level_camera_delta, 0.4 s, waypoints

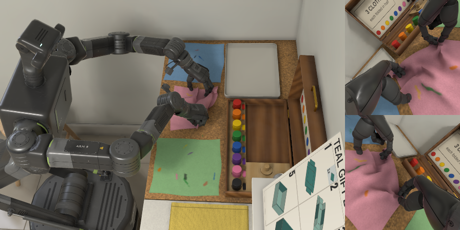R -19 1418 1131, 0 100 0, 93 0 36, 0, tips 16 42 123, 23 57 124, 6 56 124, -10 43 56, -22 42 51. L -1 1418 1306, 1 100 -1, -91 2 41, 54, tips 14 -9 124, 24 -78 126, 7 -78 126, -10 -40 66, -22 -39 59. Base. Camera 1433, -6 77 64, 100 8 0

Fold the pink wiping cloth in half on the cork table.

R500501500500500500500t500504499i500497499m500497499r500500500l500500500 L500506500500500499466t502476497i499512498m499512497r500500497l501499497 B500500500
